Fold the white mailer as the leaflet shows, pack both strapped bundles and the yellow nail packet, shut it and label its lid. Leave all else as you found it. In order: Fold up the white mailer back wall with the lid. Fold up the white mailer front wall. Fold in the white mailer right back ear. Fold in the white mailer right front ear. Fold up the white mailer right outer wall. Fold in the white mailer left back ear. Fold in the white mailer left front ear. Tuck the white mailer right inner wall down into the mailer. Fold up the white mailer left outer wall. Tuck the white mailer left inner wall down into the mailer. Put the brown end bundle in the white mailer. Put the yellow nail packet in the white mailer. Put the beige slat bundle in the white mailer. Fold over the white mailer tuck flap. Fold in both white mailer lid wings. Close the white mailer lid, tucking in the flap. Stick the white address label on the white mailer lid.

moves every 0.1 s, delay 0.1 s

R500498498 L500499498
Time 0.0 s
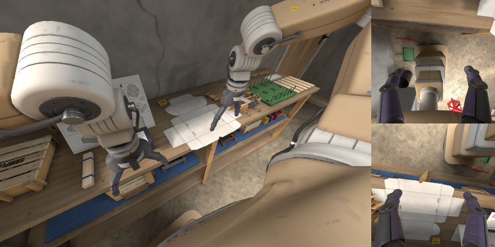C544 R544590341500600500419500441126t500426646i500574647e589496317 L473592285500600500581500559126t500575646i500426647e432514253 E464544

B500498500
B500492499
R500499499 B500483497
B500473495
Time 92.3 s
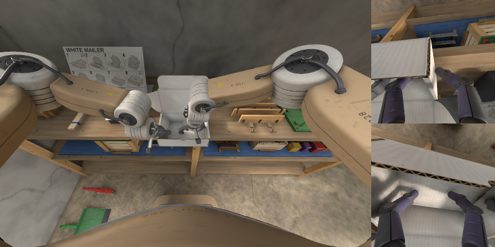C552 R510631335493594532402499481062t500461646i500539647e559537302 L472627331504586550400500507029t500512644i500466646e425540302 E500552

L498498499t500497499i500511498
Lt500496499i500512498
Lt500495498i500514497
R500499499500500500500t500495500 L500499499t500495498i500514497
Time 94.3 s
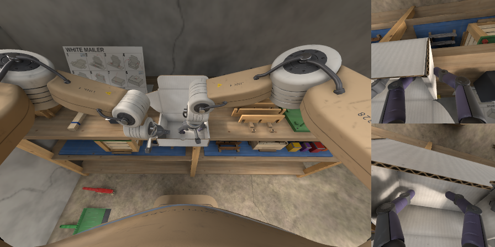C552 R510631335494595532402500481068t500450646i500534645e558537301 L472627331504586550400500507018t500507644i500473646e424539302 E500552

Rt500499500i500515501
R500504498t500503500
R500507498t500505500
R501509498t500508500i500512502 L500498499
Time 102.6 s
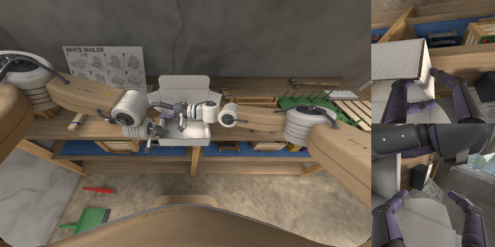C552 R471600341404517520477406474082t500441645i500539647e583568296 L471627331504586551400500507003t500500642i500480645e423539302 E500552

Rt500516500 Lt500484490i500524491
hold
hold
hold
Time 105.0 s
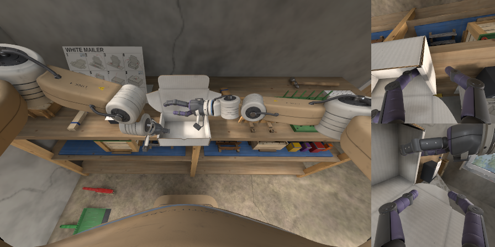C552 R491599341412538530454416473063t500460646i500539647e601553296 L471621330506587549401500512050t500533646i500467646e421533301 E500552

R518516497503511472500 L498472494498510502500
R514520499502511472500 L494472491497514502500
R511523502500511472500 L491470487495518502500
R506527506499512471500 L487468483494524503500
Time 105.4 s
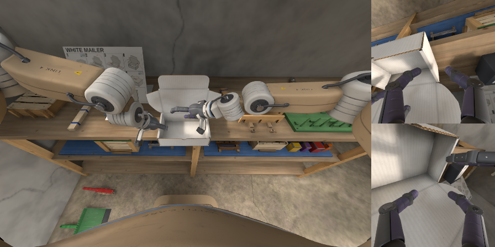C552 R499607340438565543423440479063t500460646i500539647e592543300 L470610327512589544404498528050t500533646i500467646e412525298 E500552

R503529509498513472500e432485511 L485467481493528504500
R501529511497511477500e435495505 L485469480493529504500e466481479
R501528513497509482500 L486470480493529504500
R501524514498506489500 L489474483494527504500
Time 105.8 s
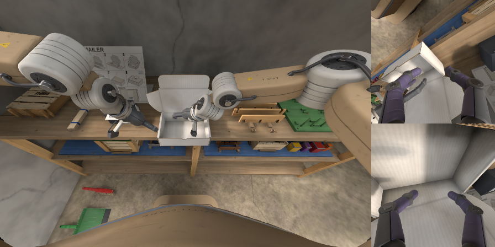C552 R502620345471583548405471494063t500460646i500539647e570540303 L465597319521593530422498562050t500533646i500467646e399517289 E500552

R501520515500503494500 L492479486494523503500
R501512518500501498500 L496486491496514502500
R500505521 L499492495498507501500
R501500522 L500497497
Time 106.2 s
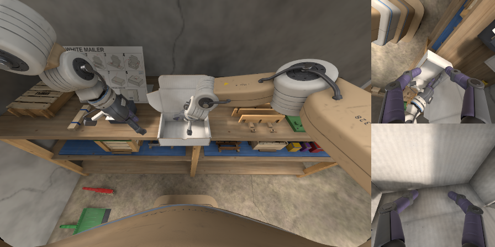C552 R502627351480585549402478498063t500460646i500539647e563543302 L462591315524595518441500581050t500533646i500467646e395515286 E500552

R501499522
R501499523501501500500
R501498522
R501498520
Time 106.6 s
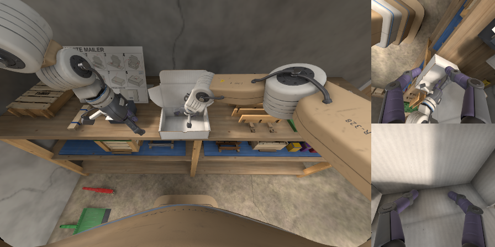C552 R502628361480585549402479498063t500460646i500539647e559545301 L461590314524595517443500582050t500533646i500467646e395515286 E500552

R501496514
R501488505
R502478497
R504467490500499500500
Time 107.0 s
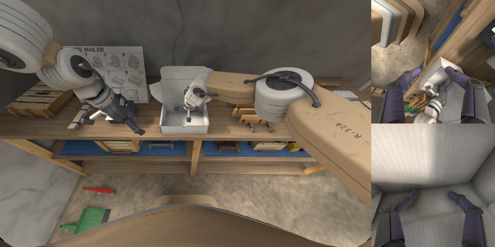C552 R502626368481585549402479498063t500460646i500539647e555546300 L461590314524596517443500582050t500533646i500467646e395515286 E500552

R507460484499497499500e518469504
R514458477499493498500e528464503
R521460470498488496500
R527464466498484495500
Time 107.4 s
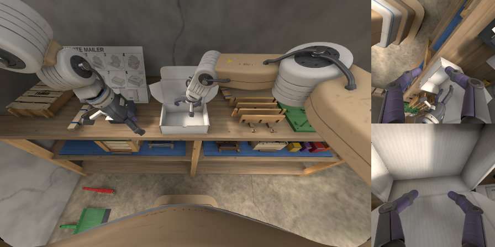C552 R505612362479585548402480494063t500460646i500539647e564534302 L461590314524595517443500582050t500533646i500467646e395515286 E500552

R531467464498482494500
R534472462497481494500
R536477460497479493500
R538484458497477492500
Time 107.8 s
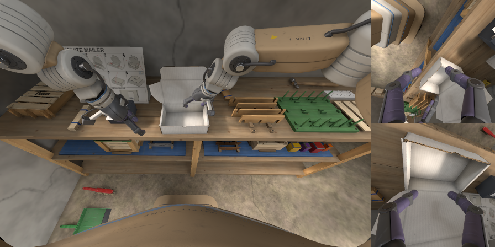C552 R516598348475588541405487471063t500460646i500539647e582522300 L461591314524595517443500582050t500533646i500467646e394515286 E500552

R539489458496476492500e541485484
R540491458496475492500
R540491458496475492500
R538491459497476492500
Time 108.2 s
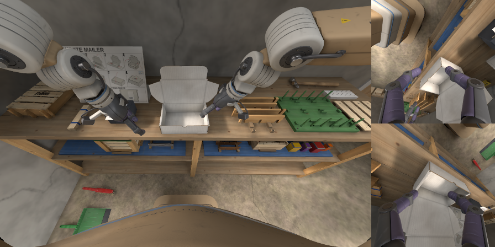C552 R531593331473592529419495442063t500460646i500539647e599515294 L461590314524596517443500582050t500533646i500467646e394515286 E500552

R535492463497478493500
R526494471497484494500
R517496481498490496500
R508498490498494498500
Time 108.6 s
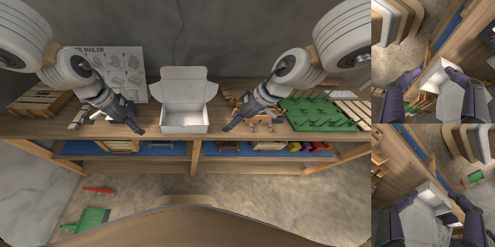C552 R546590316475595518440500420063t500460646i500539647e613512285 L461590314524596517443500582050t500533646i500467646e394515286 E500552

hold
hold
hold
B500499503
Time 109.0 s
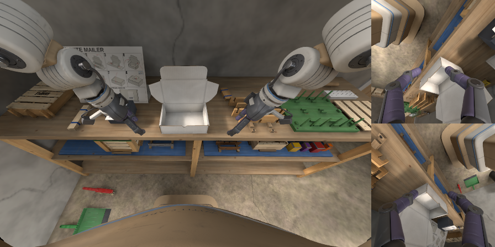C552 R547590314476596516443499418063t500460646i500539647e614512285 L461590314524596517443500582050t500533646i500467646e394515286 E500552

B500495511
B499490522
B499485534
B499480545
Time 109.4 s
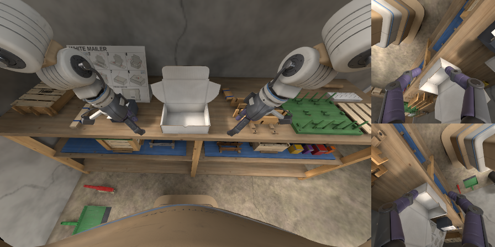C552 R547590314476596516443499418063t500460646i500539647e614512285 L461590314524595517443500582050t500533646i500467646e395515286 E500552

B499475555
B499471564
B500469571
B500466577
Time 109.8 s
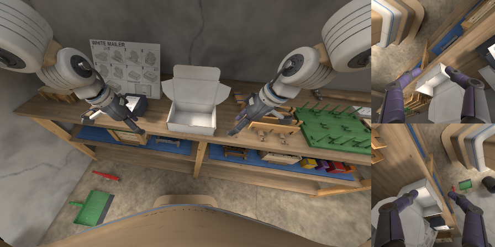C552 R547590315476596516443499418063t500460646i500539647e614512285 L461590314524595517443500582050t500533646i500467646e394515286 E500552

B500463582
B499462584
B500462584
B500464582
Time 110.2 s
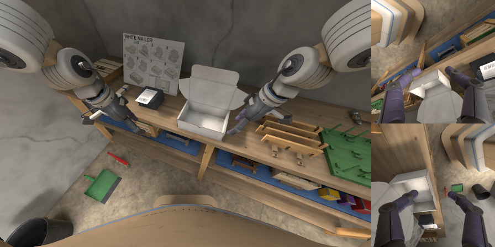C552 R547590315476596516443499418063t500460646i500539647e613512288 L461590314524596517443500582050t500533646i500467646e394515283 E500552

B500464581
B499467576
B499470568
B499472562
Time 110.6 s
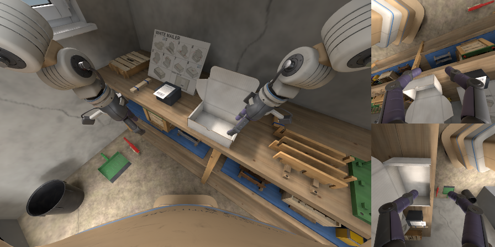C552 R547590315476596516443499418063t500460646i500539647e613512285 L461590314524596517443500582050t500533646i500467646e394515286 E500552

B499475554
B499480544
B500486532
B500491521
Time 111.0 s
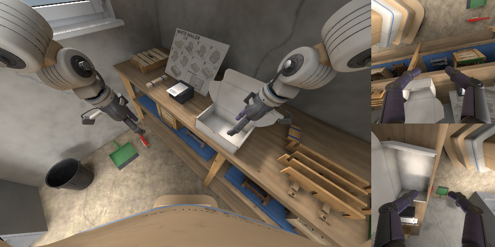C552 R547590315476596516443499418063t500460646i500539647e613512285 L461590314524596517443500582050t500533646i500467646e394515286 E500552

hold
hold
hold
hold
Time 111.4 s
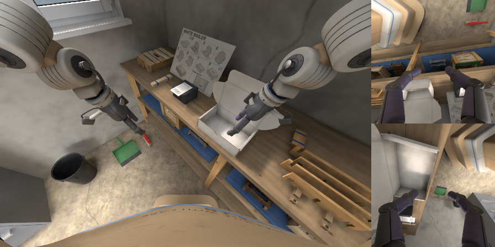C552 R547590314476596516443499418063t500460646i500539647e613512285 L461590314524596517443500582050t500533646i500467646e394515286 E500552

hold
R504497495500500504500t500494500i500506500
R509494491499501509500t500482500i500518500
R517490484499502518500t500471500i500529500
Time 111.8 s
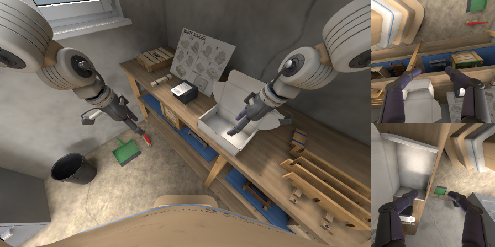C552 R548590314473595516443497418069t500457646i500542647e619514282 L461590314524596517443500582050t500533646i500467646e394515286 E500552

R523487478498502525500t500475500i500526499
R528485474497502529500t500486500i500516499
R529485474497503529500t500495500
R531487476497504528500
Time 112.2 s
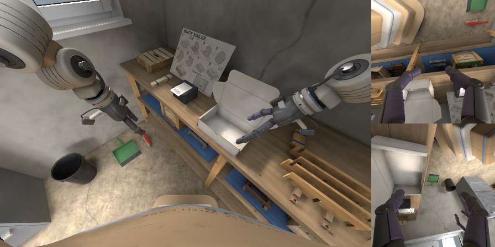C552 R555585306447583515444478420123t500430646i500569647e637525263 L461590314524596517443500582050t500533646i500467646e394515286 E500552

R535490479498506525500
R540494484498508521500
R543498489498509516500
R547503494497511510500
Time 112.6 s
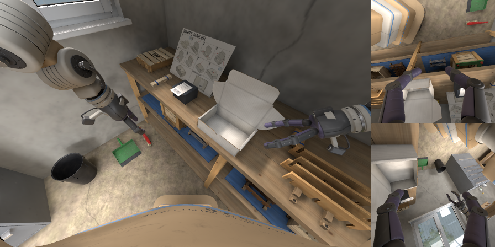C552 R571581298421558519449456426126t500428646i500571647e646542228 L461590315524596517443500582050t500533646i500467646e394515286 E500552

R549507499497512504500e498511474
R550511504497511499500e497506487
R551514508497510494500e500500499
R549518511497509489500e501494507
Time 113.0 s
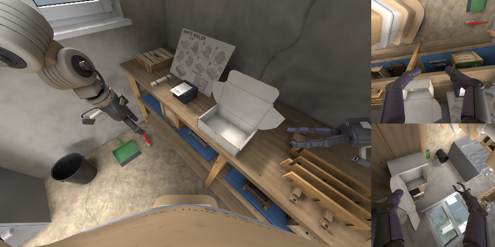C552 R589583298421553529443450435126t500428646i500571647e645545220 L461590315524596517443500582050t500533646i500467646e394515286 E500552

R546520515497507486500e502493517
R545523518497504483500
R544524521498501481500
R543527522498497479500
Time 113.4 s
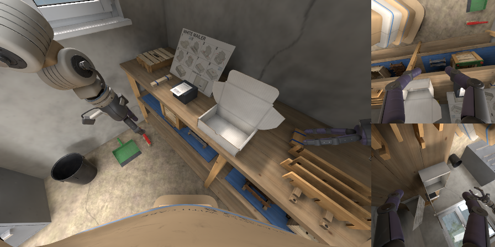C552 R609592304433566534429458443126t500428646i500571647e646543225 L461590315524596517443500582050t500533646i500467646e394515286 E500552

R541528523498494477500
R540529524498490476500
R538530525499487476500
R536530525499484477500
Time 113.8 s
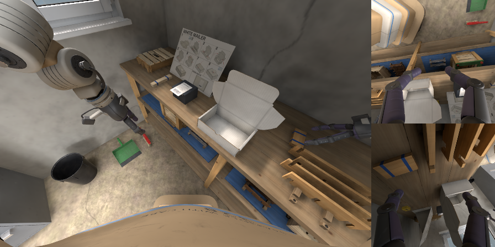C552 R629606314455585527426481436126t500428646i500571647e644538246 L461590315524596517443500582050t500533646i500467646e394515286 E500552

R532528523499484478500
R524521518499487482500
R515513512499492487500
R507505506500496493500
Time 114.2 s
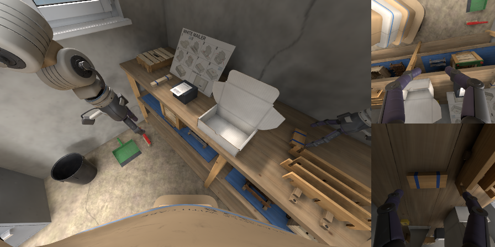C552 R641617321471594519436496423126t500428646i500571647e640538259 L461590314524596517443500582050t500533646i500467646e394515286 E500552

hold
hold
hold
R498498500500500499500
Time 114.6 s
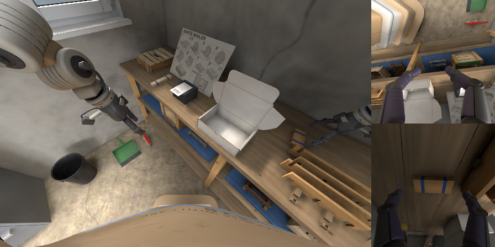C552 R643618323476595518439500421126t500428646i500571647e639538262 L461590314524596517443500582050t500533646i500467646e394515286 E500552

hold
R498500500
R498505501
R498512502
